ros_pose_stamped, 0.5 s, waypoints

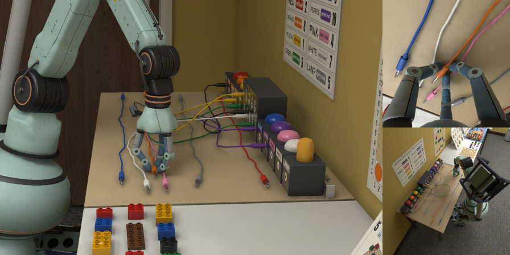R 167 -384 755, -3 1 -100, 97 -22 -3, 17, tips 0 -17 147, 13 8 147, -16 9 147. Base. Camera -372 -1710 1292, 41 86 -29, 90 -43 1
pose: {position: {x: 0.1675, y: -0.3836, z: 0.7553}, orientation: {x: -0.782, y: -0.624, z: 0.008, w: 0.014}}
gripper: {position: 0.0173}
thumb: {thumb_x: 0.0000, thumb_y: -0.0172, thumb_z: 0.1470}
index: {index_x: 0.0129, index_y: 0.0078, index_z: 0.1470}
middle: {middle_x: -0.0155, middle_y: 0.0086, middle_z: 0.1467}
base: {forward: 0.0000, left: 0.0000, turn_left: 0.000}

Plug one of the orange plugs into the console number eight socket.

pose: {position: {x: 0.1665, y: -0.3840, z: 0.7513}, orientation: {x: -0.781, y: -0.624, z: 0.009, w: 0.017}}
gripper: {position: 0.0241}
thumb: {thumb_x: 0.0000, thumb_y: 0.0157, thumb_z: 0.1254}
index: {index_x: -0.0224, index_y: -0.0139, index_z: 0.1146}
middle: {middle_x: 0.0196, middle_y: -0.0116, middle_z: 0.1184}
base: {forward: 0.0002, left: -0.0001, turn_left: 0.000}
